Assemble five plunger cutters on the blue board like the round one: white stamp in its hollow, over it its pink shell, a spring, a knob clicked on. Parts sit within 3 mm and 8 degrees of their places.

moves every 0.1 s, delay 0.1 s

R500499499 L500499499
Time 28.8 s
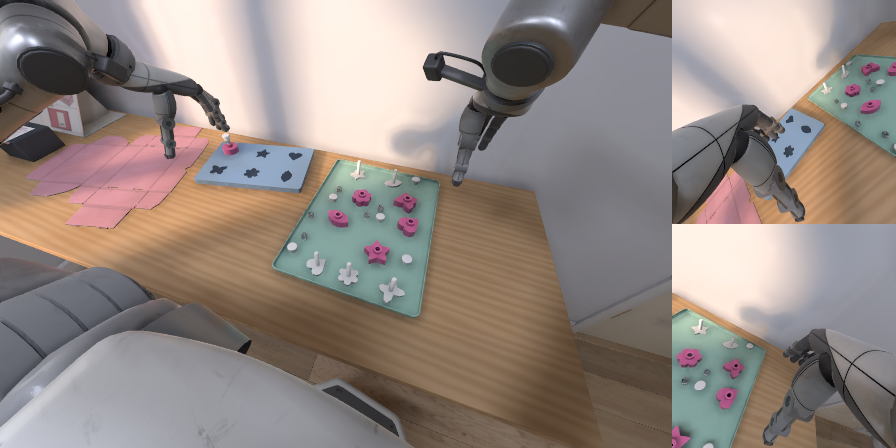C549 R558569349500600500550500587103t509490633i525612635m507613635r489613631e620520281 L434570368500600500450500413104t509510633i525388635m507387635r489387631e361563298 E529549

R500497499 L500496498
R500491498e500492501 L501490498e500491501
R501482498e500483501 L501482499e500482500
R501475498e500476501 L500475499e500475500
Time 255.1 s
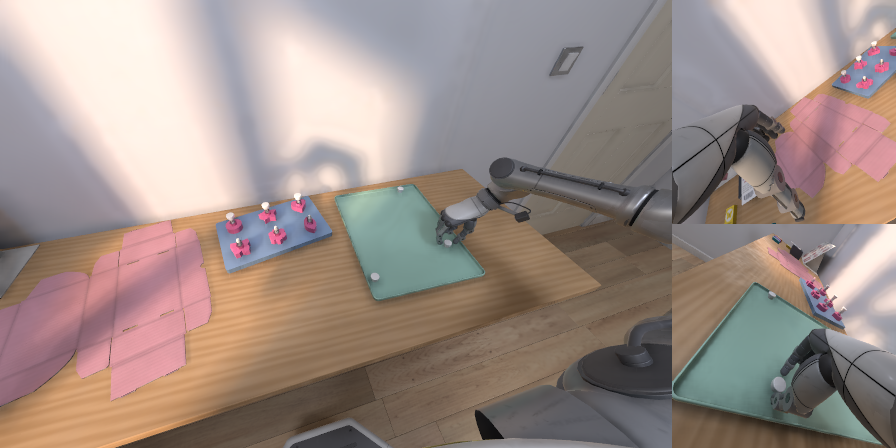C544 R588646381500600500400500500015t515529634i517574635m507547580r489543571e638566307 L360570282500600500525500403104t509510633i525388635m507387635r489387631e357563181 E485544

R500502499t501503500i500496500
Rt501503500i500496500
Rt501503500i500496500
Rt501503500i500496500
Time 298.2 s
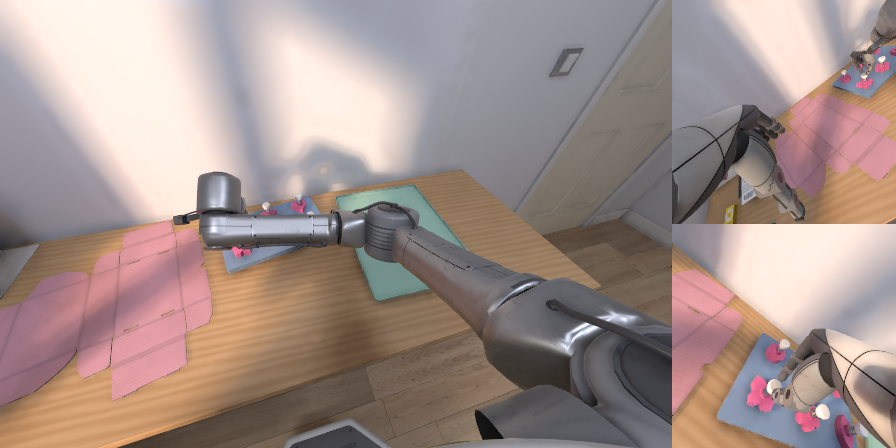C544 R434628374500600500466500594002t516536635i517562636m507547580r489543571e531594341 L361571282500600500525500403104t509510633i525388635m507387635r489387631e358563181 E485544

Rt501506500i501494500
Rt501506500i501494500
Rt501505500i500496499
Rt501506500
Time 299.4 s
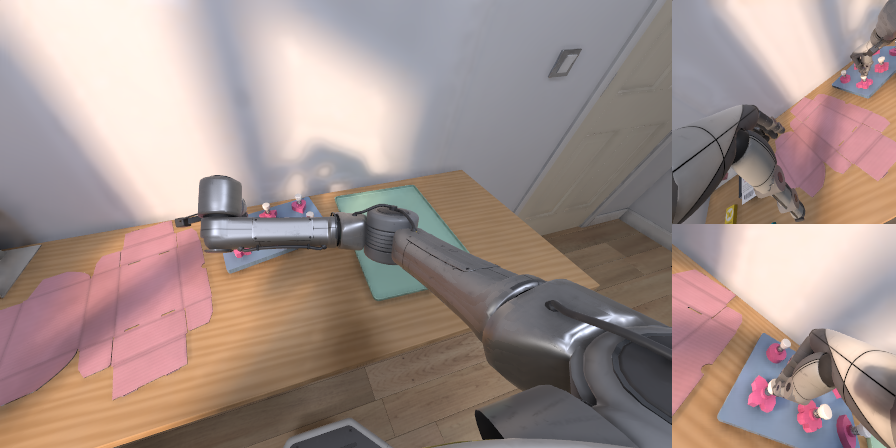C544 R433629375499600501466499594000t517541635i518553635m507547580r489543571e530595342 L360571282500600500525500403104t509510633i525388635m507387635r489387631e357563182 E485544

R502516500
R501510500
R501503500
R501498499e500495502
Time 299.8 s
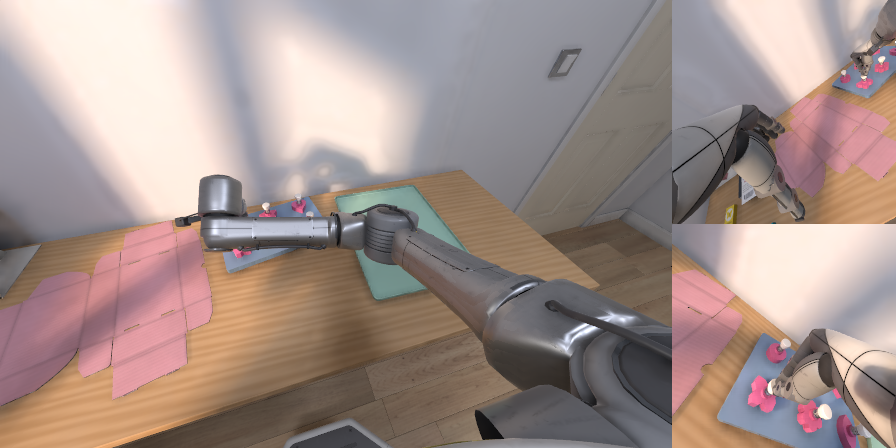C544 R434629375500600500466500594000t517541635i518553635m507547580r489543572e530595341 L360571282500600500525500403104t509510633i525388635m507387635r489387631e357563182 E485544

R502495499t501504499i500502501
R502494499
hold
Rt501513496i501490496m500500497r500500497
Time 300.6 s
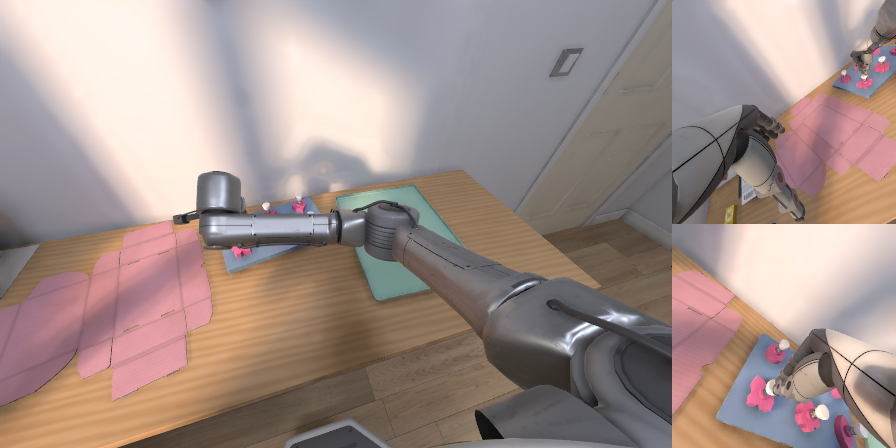C544 R434628374500600500466500594000t517542635i518555635m507547576r489544568e531593341 L361571282500600500525500403104t509510633i525388635m507387635r489387631e358564181 E485544

R501493499t500500499i499503501
R501482499t498489500i498516502m500500502
R502470499t496478500i498528502m500500503r500500502
R505460500t496476499i499529499
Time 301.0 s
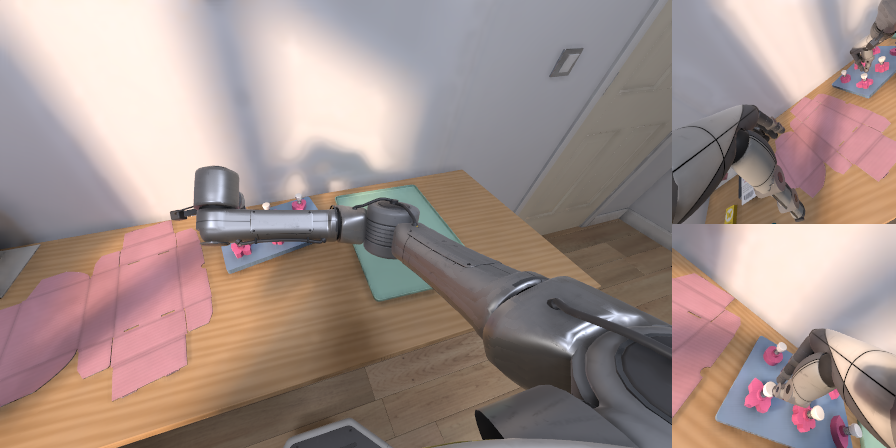C544 R434619374500600500466500594017t514526635i516574638m507547579r489543570e530591342 L361571282500600500525500403104t509510633i525388635m507387635r489387631e358564181 E485544

R514459501i500518497
R528463502e519486511
R542472503e533491512
R550481504
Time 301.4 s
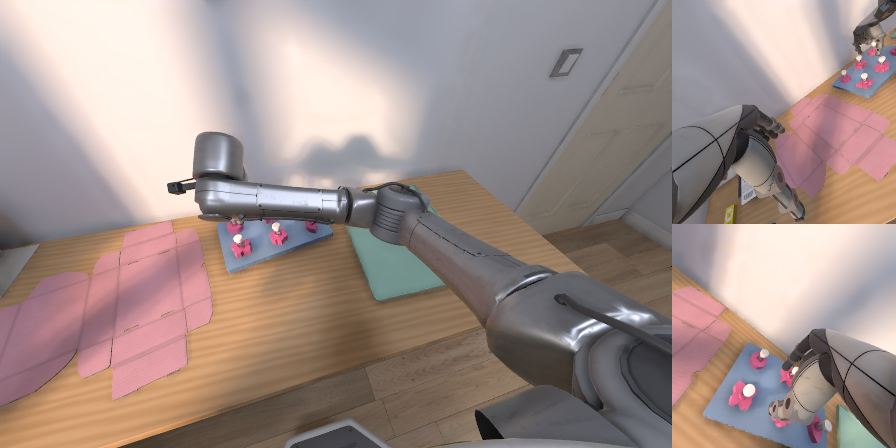C544 R444606375500600501466499594034t513516634i516586635m507547580r489544571e538585347 L361571282500600500525500403104t509510633i525388635m507387635r489387631e358563181 E485544

R553489504t500499500
R553494504
R553498504
R550498504e545503499
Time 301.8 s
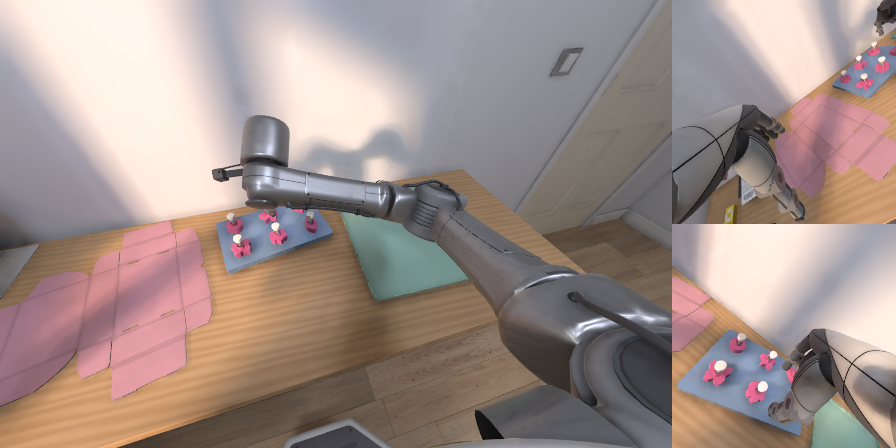C544 R465603376500600501466499594035t513515634i516586635m507547580r489544571e557587348 L361571282500600500525500403104t509510633i525388635m507387635r489387631e357564181 E485544

R545498503e540500498
R538498503
R528499502
R519499501
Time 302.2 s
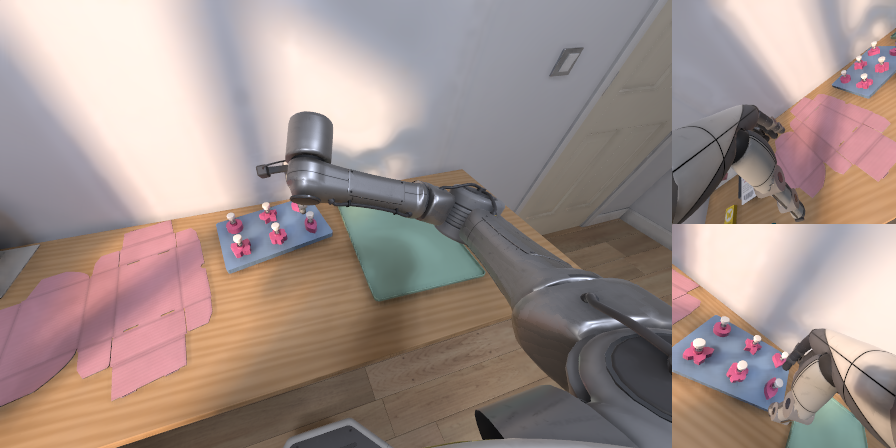C544 R481603378500600500466500594035t513515634i516586635m507547580r489544571e571588347 L360571282500600500525500403104t509510633i525388635m507387635r489387631e357564181 E485544

R512499500
hold
hold
hold
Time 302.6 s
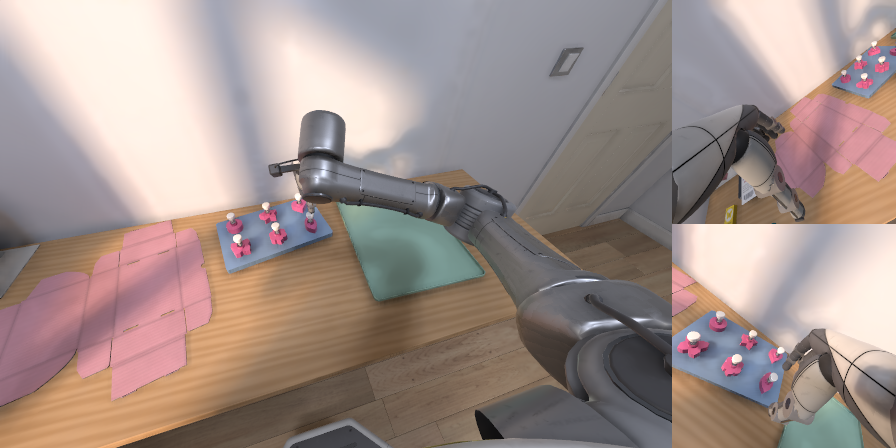C544 R484602378500600500466500594035t513515634i516586635m507547580r489544571e574588346 L360571282500600500525500403104t509510633i525388635m507387635r489387631e357564181 E485544

hold
hold
hold
hold
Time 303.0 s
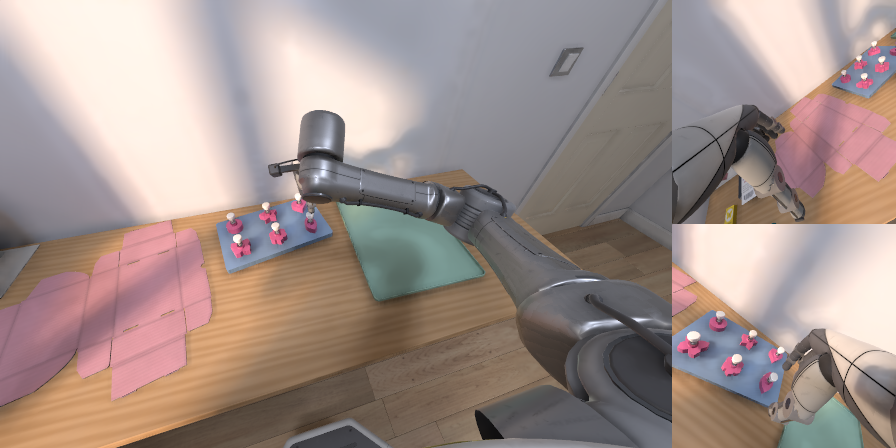C544 R484602378500600500466500594035t513515634i516586635m507547580r489544571e574588346 L360571282500600500525500403104t509510633i525388635m507387635r489387631e357563181 E485544

hold
hold
hold
hold
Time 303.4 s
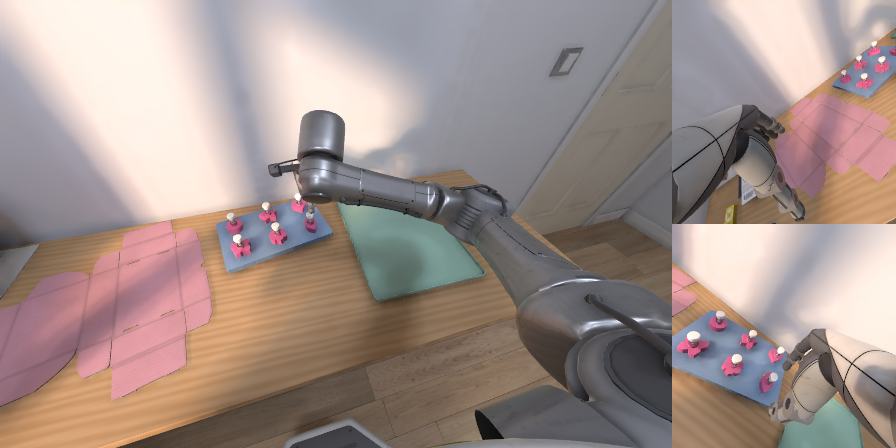C544 R484602378500600500466500594035t513515634i516586635m507547580r489544571e574588346 L360571282500600500525500403104t509510633i525388635m507387635r489387631e357563181 E485544

done
